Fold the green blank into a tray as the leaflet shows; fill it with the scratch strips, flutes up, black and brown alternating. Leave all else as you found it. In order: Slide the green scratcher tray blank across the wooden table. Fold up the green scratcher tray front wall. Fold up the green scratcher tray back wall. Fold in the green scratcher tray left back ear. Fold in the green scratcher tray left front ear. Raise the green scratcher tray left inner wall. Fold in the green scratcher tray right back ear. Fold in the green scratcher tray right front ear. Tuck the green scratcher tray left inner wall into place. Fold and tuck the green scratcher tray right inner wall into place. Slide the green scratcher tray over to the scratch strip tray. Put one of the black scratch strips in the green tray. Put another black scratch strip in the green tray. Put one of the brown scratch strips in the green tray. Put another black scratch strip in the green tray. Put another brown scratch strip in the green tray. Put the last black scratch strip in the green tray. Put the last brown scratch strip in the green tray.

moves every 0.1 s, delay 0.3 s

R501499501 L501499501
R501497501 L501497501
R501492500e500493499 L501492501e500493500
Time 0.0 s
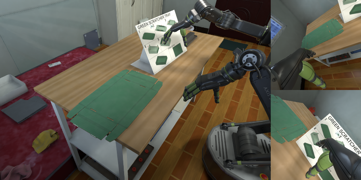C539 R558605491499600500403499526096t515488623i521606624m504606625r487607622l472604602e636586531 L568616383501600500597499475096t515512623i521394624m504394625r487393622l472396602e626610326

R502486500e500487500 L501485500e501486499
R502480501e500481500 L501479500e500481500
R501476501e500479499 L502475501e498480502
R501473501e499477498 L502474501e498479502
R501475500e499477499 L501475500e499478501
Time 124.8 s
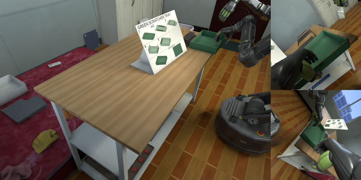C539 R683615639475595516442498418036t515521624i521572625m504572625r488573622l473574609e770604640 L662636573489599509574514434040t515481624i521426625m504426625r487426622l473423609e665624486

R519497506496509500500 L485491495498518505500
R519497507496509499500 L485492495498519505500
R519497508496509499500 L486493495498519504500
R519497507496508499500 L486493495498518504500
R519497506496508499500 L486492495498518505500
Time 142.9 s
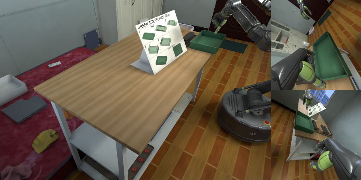C539 R707612675485598492414482453036t515521624i521572625m504572625r488573622l473574609e796604669 L639612560471595509472500404072t515512623i516394623m506456574r490460566l479461559e673592472

B502440569
B502438571
B502437573
B502436575
B502434576
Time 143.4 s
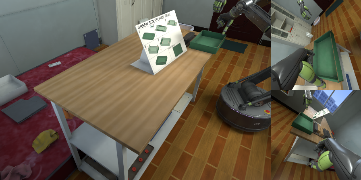C539 R684612687487598488428482433036t515521624i521572625m504572625r488573622l473574609e773604702 L648612558469595501497500400072t515512623i516394623m506456574r490460566l479461559e702592481

B502434576
B502433577
B502434576
B502434577
B502435576
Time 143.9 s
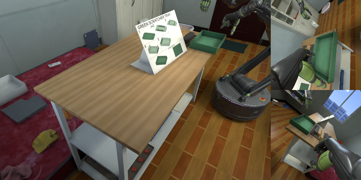C539 R656612692491598485450482415036t515521624i521572625m504572625r488573622l473574609e737604732 L658612558470595492526500403072t515512623i516394623m506456574r490460566l479461559e732592500

R500499499 B502436574
B502437572
B502438571
B502442567
B502444565
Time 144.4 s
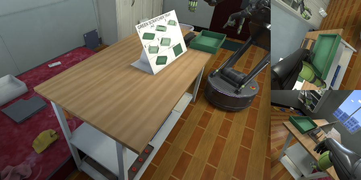C539 R627612689496598483477482404036t515521624i521572625m504572625r488573622l473574609e694604751 L667612562474595484552500415072t515512623i516394623m506456574r490460566l479461559e755592527

B501446562
B500450558
B500453554
B501456551
B501460547
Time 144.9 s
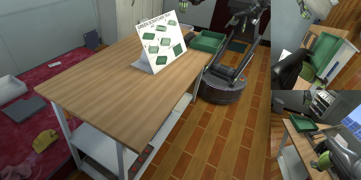C539 R603612680501598482501482402036t515521624i521572625m504572625r488573622l473574609e652604756 L674612567478595478572500430072t515512623i516394623m506456574r490460566l479461559e768592556

B500464542
B500469536
L502499500 B500472531
B499477526
B499482521
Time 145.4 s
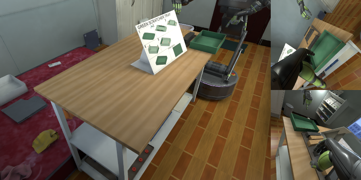C539 R588612670504598483519482403036t515521624i521572625m504572625r488573622l473574609e621604753 L678612571483595475583500444072t515512623i516394623m506456574r490460566l479461559e773592578

B500487515
B500491510
hold
B500497501
B500492500
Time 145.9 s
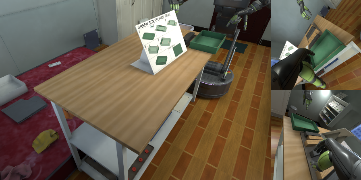C539 R582612665505598483527482405036t515521624i521572625m504572625r488573622l473574609e606604750 L680612574485595473587500451072t515512623i516394623m506456574r490460566l479461559e773592590

B500484500
R498500502500500500500 B501476500
B501469501
B501463501
B501458501
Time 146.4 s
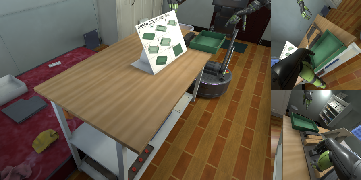C539 R579612666505599483527483405036t515521624i521572625m504572625r488573622l473574609e602604751 L677612575485595473588501452072t515512623i516394623m506456574r490460566l479461559e770592592

B501452501
B501448501
B501444500
B501441500
B501439501
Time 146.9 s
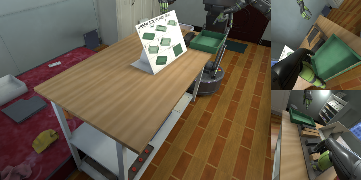C539 R558612677505599484528483405036t515521624i521572625m504572625r488573622l473574609e583604761 L656612586485595473588500452072t515512623i516394623m506456574r490460566l479461559e752592602

B502438502
R501499501 B502436501
B501437501
B501438501
B501441501
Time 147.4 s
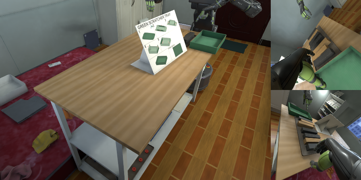C539 R529612692505598483528483406036t515521624i521572625m504572625r488573622l473574609e554604776 L627612602485595473588500452072t515512623i516394623m506456574r490460566l479461559e723592618

B501444501
B501447501
B502452501
B501456500
B501462500
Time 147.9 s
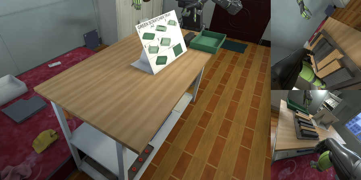C539 R500612707505598483528483406036t515521624i521572625m504572625r488573622l473574609e524604791 L599612617485595473588500453072t515512623i516394623m506456574r490460566l479461559e695592633

B501469500
B501476501
B500482501
B500490500
hold
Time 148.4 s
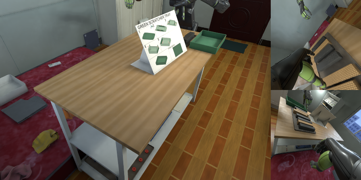C539 R481612716505598483528482406036t515521624i521572625m504572625r488573622l473574609e504604801 L580612626486595473588500453072t515512623i516394623m506456574r490460566l479461559e675592644

hold
hold
hold
hold
hold
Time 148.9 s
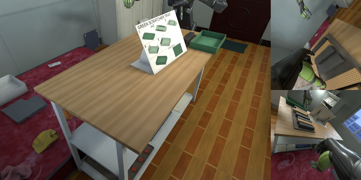C539 R478612718505599483528483406036t515521624i521572625m504572625r488573622l473574609e500604803 L577612628485595473588500453072t515512623i516394623m506456574r490460566l479461559e671592646

hold
L502499500
R502498500
hold
hold
hold
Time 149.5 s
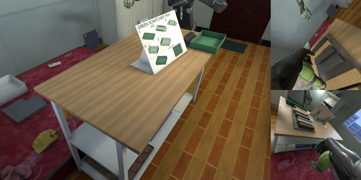C539 R478612718505598483528483406036t515521624i521572625m504572625r488573622l473574609e500604803 L577612628485595473588500453072t515512623i516394623m506456574r490460566l479461559e670592646

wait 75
L500502500t500494502i500506502
L499505500500501500500t500483501i500519502
L497509499t500484501
L495511499500501500500i500513500
L495512499500502500500t500491500i500510500
L495512498i499506500
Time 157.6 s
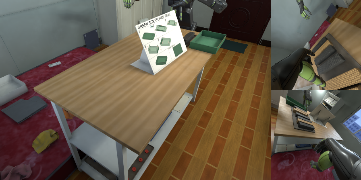C539 R478612718505598483528483406036t515521624i521572625m504572625r488573622l473574609e500604803 L577614628485595473588500452063t515507625i516401625m506456574r490460566l479461559e670593646

L495512498500502501500t500493500i500505500
L495511499i500503500
L495512499500501500500t500497500i500502500
L495512499499502500500t500501500
L495512499t500495500i500507500m500500499r500500499l500500499
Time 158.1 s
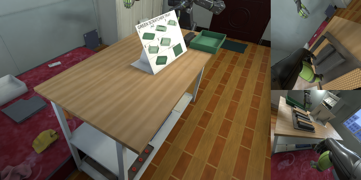C539 R478612718505598483528483406036t515521624i521572625m504572625r488573622l473574609e500604803 L573621626484595474586500450037t515490625i515419625m506456574r490460566l479461559e667596647

L495511498500502500500t500498500i499500500m501500500l500501500
L496509498t500494499i500505499m500500499
L497506499t499500500i500496500m500500501l500500501
Lr500500501
L501500501t500502500
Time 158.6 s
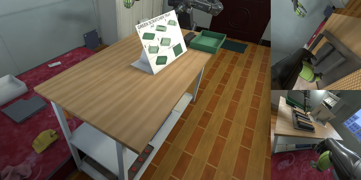C539 R478612718505598483528483406036t515521624i521572625m504572625r488573622l473574609e500604803 L570628626484595474585500447030t515485625i515424625m506456574r490460566l479461559e664598648

Li500499500
hold
L501501500
L501508500
L501516501
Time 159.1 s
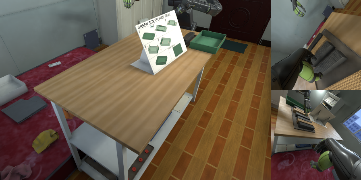C539 R478612718505598483528483406036t515521624i521572625m504572625r488573622l473574609e500604803 L569630625484595474584500447032t515485624i515421625m506456575r490460566l479461560e663599648

L502517501
L502514501
L501511501
L501509500
L501504500
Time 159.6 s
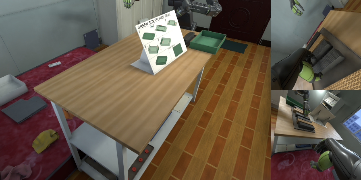C539 R478612718505598483528483406036t515521624i521572625m504572625r488573622l473574609e500604803 L569635625484595474584500446032t515485624i515421625m506456575r490460566l479461560e663601649

hold
hold
hold
L501500500t500489500i500511500
Lt500496500i500504500m500500499r500500499l500500499
L501500500t500496500i500503500
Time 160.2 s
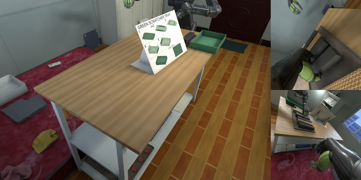C539 R478612718505598483528483406036t515521624i521572625m504572625r488573622l473574609e500604803 L569639626484595474584500446032t515485624i515421625m506456575r490460566l479461560e663603650

L501500501i500501500
L501500501t500494499i500508499m500500499
Lt501489498i501513498m500500497r500500497l501500497
L501495500t501486498i502515497m500500497
L501488500m500500497r500500497
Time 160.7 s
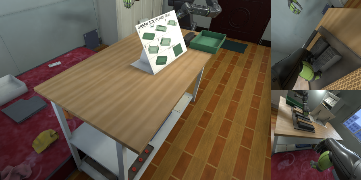C539 R478612718505598483528483406036t515521624i521572625m504572625r488573622l473574609e500604803 L569640625484595474584500446024t515480624i515426625m506456574r490460566l478461559e663603650

L502472500t501485497i502514497m500500497r500500497l501500498
L504458500500499500500m500500497l500500498
L513461498500494500500m500500497r500500497l500500498
L523474497500488500500t501486497m500500497r500500497l500500498
L529488496500484500500
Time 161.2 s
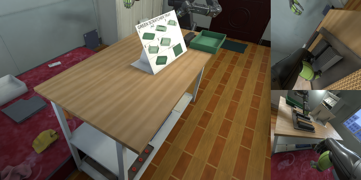C539 R478612718505598483528483406036t515521624i521572625m504572625r488573622l473574609e500604803 L569634626484595474584500446020t515478624i516430625m506456570r491460562l479461556e663601649

L531496494500482500500m500500497r499499498l500499498
L531499494500482500500
L531499495500482500500
L530499495500482500500m500499498r500499499l500499499
L530499494500482500500
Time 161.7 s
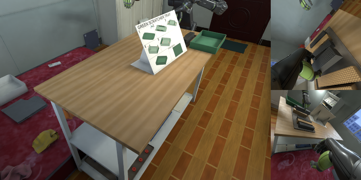C539 R478612718505598483528483406036t515521624i521572625m504572625r488573622l473574609e500604803 L581622624490595471594500467020t515478624i516429625m506456566r491460558l479460553e675597649

L531499494500482500500
L531499495500483500500r500499499l500499499e526489509
L531499495500483500500
L531499494500482500500
L531499494500482500500r500498499
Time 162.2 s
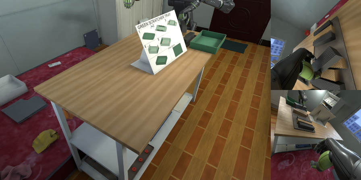C539 R478612718505598483528483406036t515521624i521572625m504572625r488573622l473574609e500604803 L597622621500595469600500501020t515478624i516429625m506455563r490459557l478459552e690594655

L531499494500482499500
L530499494500482499500
L530499495500482500500
L530499494500482500500
L530499494500482500500
